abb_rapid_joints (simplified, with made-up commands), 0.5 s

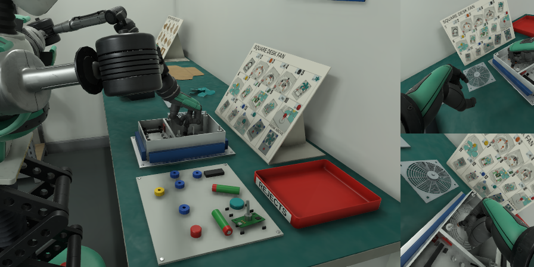R joints 117 30 -109 111 59 -63 81, 526 0 41, -1 1 -100, 98 20 0, 0, tips 21 44 80, 17 47 124, 6 43 74, -10 41 66, -22 39 60. L joints 137 89 -107 129 91 -63 43, 464 243 170, -3 -30 -95, -100 10 0, 28, tips 15 -17 124, 15 -76 125, 7 -44 74, -10 -40 66, -21 -39 60. Torso joints 163. Base. Camera 288 -856 433, 29 86 -42, 95 -31 2
T_ROB_R: MoveAbsJ [117.2,29.9,-109.2,111.5,59.3,-63.4,81.2], v10, fine, tool0;
T_ROB_R: g_MoveTo 0.0;
T_ROB_R: Set_thumb [20.6,44.1,80.2];
T_ROB_R: Set_index [17.3,47.2,124.3];
T_ROB_R: Set_middle [6.1,43.5,74.2];
T_ROB_R: Set_ring [-9.9,40.6,66.1];
T_ROB_R: Set_little [-22.5,38.6,59.6];
T_ROB_L: MoveAbsJ [136.6,89.1,-107.1,129.0,90.9,-63.1,42.5], v10, fine, tool0;
T_ROB_L: g_MoveTo 27.9;
T_ROB_L: Set_thumb [15.2,-17.0,124.2];
T_ROB_L: Set_index [15.1,-76.1,125.4];
T_ROB_L: Set_middle [6.6,-43.7,73.7];
T_ROB_L: Set_ring [-9.9,-40.3,66.4];
T_ROB_L: Set_little [-21.1,-39.1,59.7];
Set_torso [162.5];
Set_base [0.0,0.0,0.0];

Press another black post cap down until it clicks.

T_ROB_R: MoveAbsJ [121.4,34.4,-109.3,115.4,62.0,-71.1,89.1], v100, fine, tool0;
T_ROB_R: Set_thumb [20.6,44.3,80.3];
T_ROB_R: Set_index [16.8,48.9,124.5];
T_ROB_R: Set_middle [6.1,43.5,74.1];
T_ROB_R: Set_ring [-10.1,39.9,66.8];
T_ROB_R: Set_little [-22.0,39.1,59.3];
T_ROB_L: MoveAbsJ [136.7,89.1,-107.1,128.9,90.9,-63.1,42.5], v10, fine, tool0;
T_ROB_L: g_MoveTo 28.2;
T_ROB_L: Set_thumb [15.2,-17.2,124.2];
T_ROB_L: Set_index [15.1,-76.0,125.4];
T_ROB_L: Set_middle [6.6,-43.7,73.0];
T_ROB_L: Set_ring [-9.9,-40.4,65.9];
T_ROB_L: Set_little [-21.2,-39.2,59.6];
Set_base [0.2,0.0,0.0];
